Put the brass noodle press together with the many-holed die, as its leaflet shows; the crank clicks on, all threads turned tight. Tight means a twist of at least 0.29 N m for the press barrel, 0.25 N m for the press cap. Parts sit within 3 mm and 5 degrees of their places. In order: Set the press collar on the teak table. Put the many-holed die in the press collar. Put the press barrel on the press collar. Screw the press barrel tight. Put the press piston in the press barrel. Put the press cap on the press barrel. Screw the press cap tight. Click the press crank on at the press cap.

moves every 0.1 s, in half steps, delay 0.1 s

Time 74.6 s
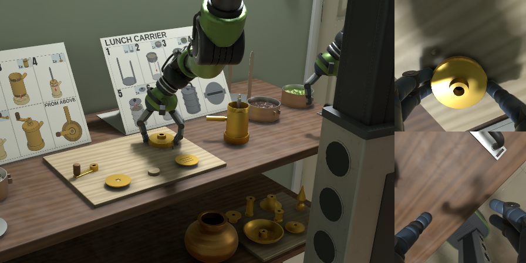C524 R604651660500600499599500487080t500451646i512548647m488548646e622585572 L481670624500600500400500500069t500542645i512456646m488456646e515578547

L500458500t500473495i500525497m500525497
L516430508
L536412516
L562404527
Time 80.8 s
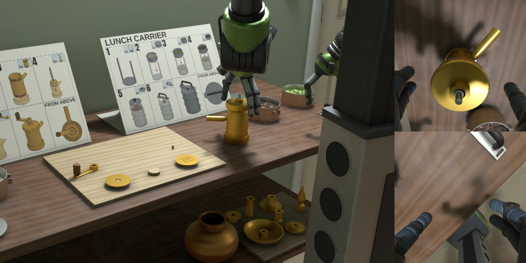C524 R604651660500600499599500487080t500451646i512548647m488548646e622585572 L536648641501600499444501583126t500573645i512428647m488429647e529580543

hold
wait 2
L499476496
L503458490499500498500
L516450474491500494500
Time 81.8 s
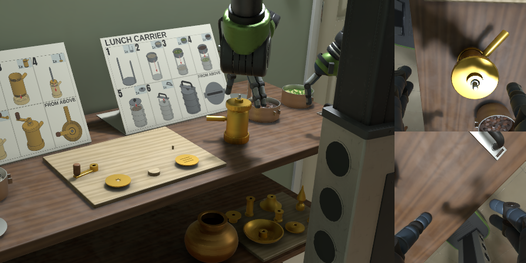C524 R604651660500600499599500487080t500451646i512548647m488548646e622585572 L540640636505600493444508582126t500575645i512426647m488426647e530581540

L509520481
L508518497
L514512505
L531510509497500500500
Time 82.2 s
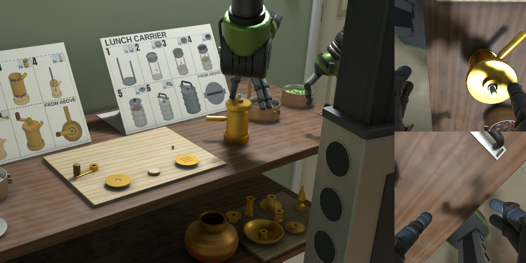C524 R604651660500600499599500487080t500451646i512548647m488548646e622585572 L543641632508599490444513582126t500576645i512426647m488426647e530581539

L546510506
L556510492t500498501
L556508474t500497502
L546508454
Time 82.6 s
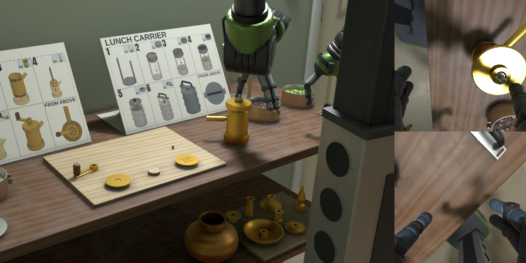C524 R604651660500600499599500487080t500451646i512548647m488548646e622585572 L549642633507599491443512582126t500578644i512426647m488426647e532580541

L531508440t500493503
L511508433t500491504
L491508430t500490505
L471508437t500490504
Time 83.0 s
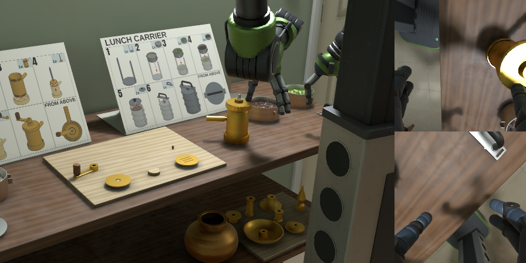C524 R605651660500600499599500487080t500451646i512548647m488548646e622585572 L555642626507599491444511582126t500579644i512426647m488426647e532582535

L457508447
L444508467t500490504
L437510481
L437510501t500492503
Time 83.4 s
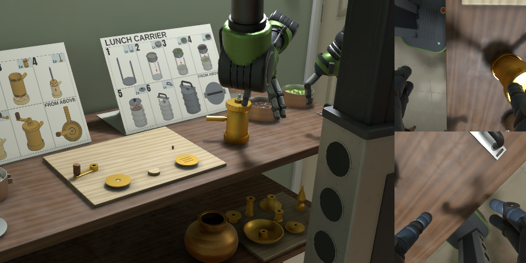C524 R604651660500600499599500487080t500451646i512548647m488548646e622585572 L549642618507599491444511582126t500576645i512426647m488426647e529585526

L441512518
L451512535
L464512546t500496502
L484512553t500498501
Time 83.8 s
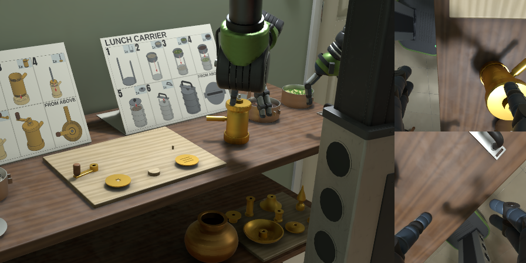C524 R605651660500600499599500487080t500451646i512548647m488548646e622585572 L541641621507599491445511583126t500571647i512426647m488426647e527584527

L503514555t500499500
L524514550t500501499
L538514539t500502499
L551512522t500503499
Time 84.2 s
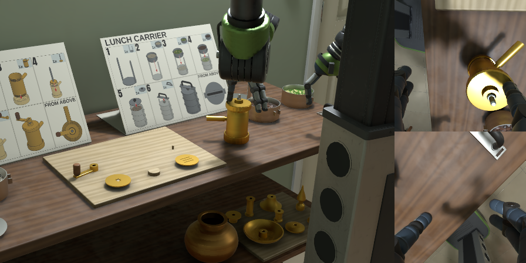C524 R604651660500600499599500487080t500451646i512548647m488548646e622585572 L540641631506599491444511582126t500570647i512426647m488426647e529582537

L559512507t500503500
L559510489t500502500
L556510472
L543508454t500497501
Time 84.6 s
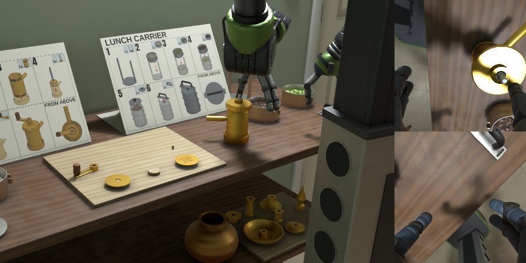C524 R604651660500600499599500487080t500451646i512548647m488548646e622585572 L549642633506599491443511582126t500577645i512426647m488426647e532580541

L528508443t500495502
L509508444t500492503
L495508456
L492508471t500491504
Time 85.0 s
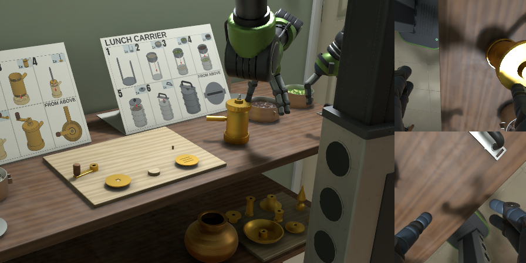C524 R605651660500600499599500487080t500451646i512548647m488548646e622585572 L555642627507599491444511582126t500580643i512426647m488426647e532582535

L493508483t500491503
hold
Lt500492503
Lt500492503
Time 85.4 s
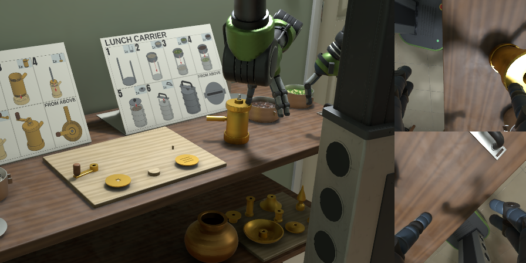C524 R604651660500600499599500487080t500451646i512548647m488548646e622585572 L554642624507599491444511582126t500576644i512426647m488426647e531583533

hold
L498508487t500492504
L496508478
L488508467
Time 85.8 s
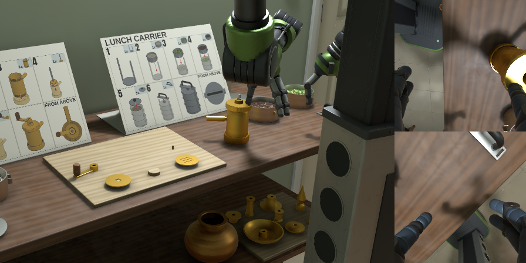C524 R605651660500600499599500487080t500451646i512548647m488548646e622585572 L554642623507599491444511582126t500576645i512426647m488426647e531583533

L475510459
L458510459
L445510468t500491503
L438510486
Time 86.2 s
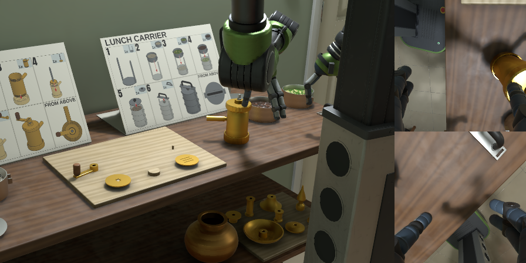C524 R605651660500600499599500487080t500451646i512548647m488548646e622585572 L549642618507599491444511582126t500575646i512426647m488426647e528585526

L438510506
L443512524
L455512540t500495502
L472512550t500497502
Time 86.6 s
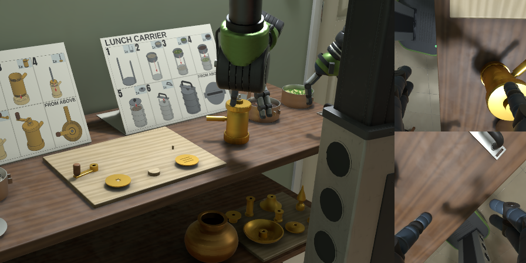C524 R605651660500600499599500487080t500451646i512548647m488548646e622585572 L540642622507599491445511583126t500570647i512426647m488426647e527584528

L490512554t500499501
L510514552t500501500
L528514546
L545514534t500502499
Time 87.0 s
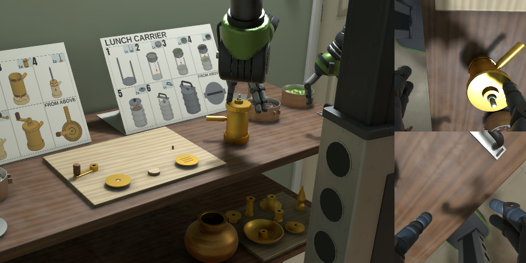C524 R604651660500600499599500487080t500451646i512548647m488548646e622585572 L541642631506599491444511582126t500571647i512426647m488426647e529582537

L554512520t500502499
L560512501t500502499
L559510482
L552510462
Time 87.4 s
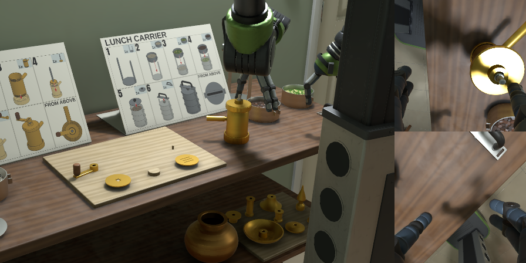C524 R604651660500600499599500487080t500451646i512548647m488548646e622585572 L550642633506599491443511582126t500578644i512426647m488426647e532580541

L541508448
L523508436t500494503
L505508432t500492503
L483508433t500491504
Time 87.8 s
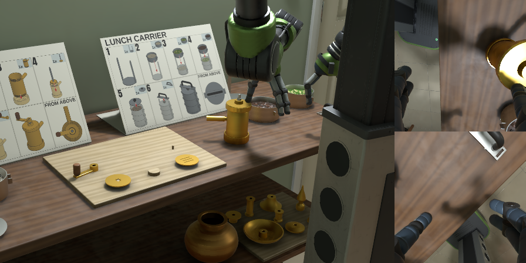C524 R605651660500600499599500487080t500451646i512548647m488548646e622585572 L555643626507599491444511582126t500580643i512426647m488426647e533582537

L467508440t500491504
L452508454t500491504
L442508471
L436510490t500492503
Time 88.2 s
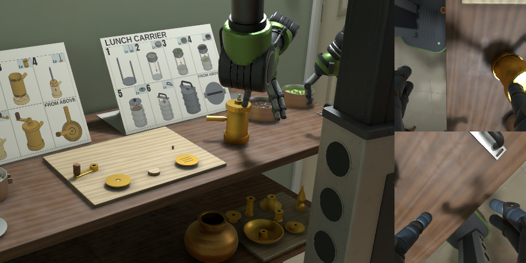C524 R605651660500600499599500487080t500451646i512548647m488548646e622585572 L549642618507599491444511582126t500576645i512426647m488426647e528585526

L437510509
L444510526
L455512540
L472512550
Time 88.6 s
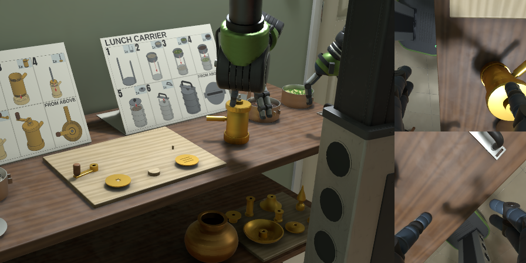C524 R605651660500600499599500487080t500451646i512548647m488548646e622585572 L541642621507599491445511583126t500572647i512426647m488426647e527585526

L490512554t500498501
L512512553t500499501
L530512548t500501500
L545514534t500502500
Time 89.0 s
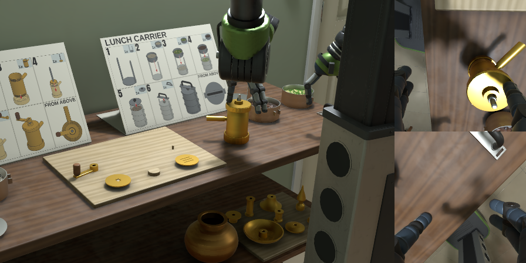C524 R604651660500600499599500487080t500451646i512548647m488548646e622585572 L540642630506599491444511582126t500571647i512426647m488426647e528583535

L555512517t500502499
L558512498t500502499
L556510479
L545510467
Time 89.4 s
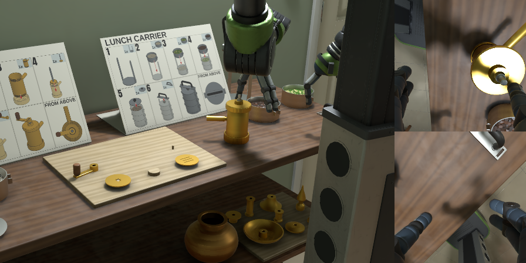C524 R604651660500600499599500487080t500451646i512548647m488548646e622585572 L550643633506599491443511582126t500578644i512426647m488426647e532580541

L529508462
L514508468
L505506476t500493503
Lt500492504
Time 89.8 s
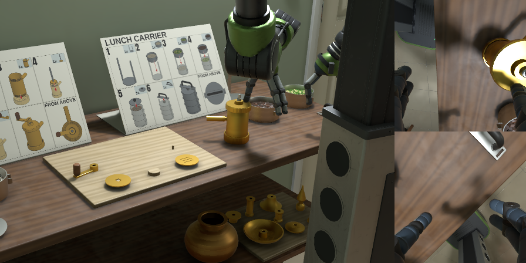C524 R605651660500600499599500487080t500451646i512548647m488548646e622585572 L554643629507599491444511582126t500580643i512426647m488426647e532581538

Lt500491504
Lt500491504
Lt500490504
hold
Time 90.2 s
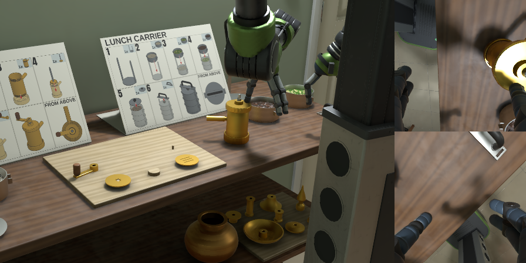C524 R604651660500600499599500487080t500451646i512548647m488548646e622585572 L554643629507599491444512582126t500578644i512426647m488426647e532582537

Lt500490504
hold
Lt500491503
hold
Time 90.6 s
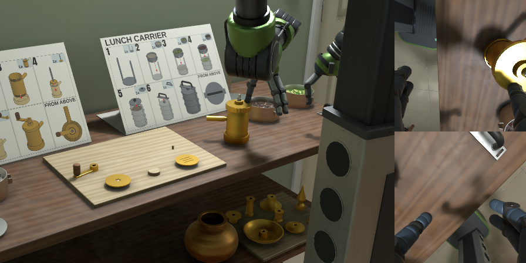C524 R604651660500600499599500487080t500451646i512548647m488548646e622585572 L554643629507599491444511582126t500575645i512426647m488426647e532582537

hold
Lt500492503
L498494494495496496500t500490501i500508500m500507500
L498462497496492498500t500487500i500512500m500512500
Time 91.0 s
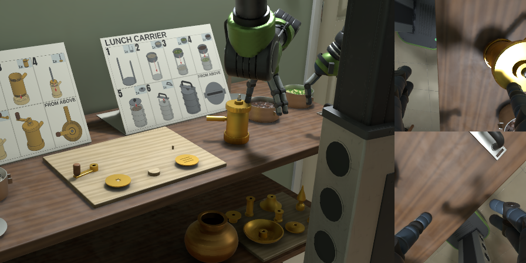C524 R604651660500600499599500487080t500451646i512548647m488548646e622585572 L554642628507599491444512582126t500573646i512428647m488428647e532582537

L487440507497478500500t500488500i500511499
L471434521501456504500t500490499i500510499m500510499
L455458530503434508500t500489500i500511500m500510500
L447488536505420511500t500489500i500512500m500511500
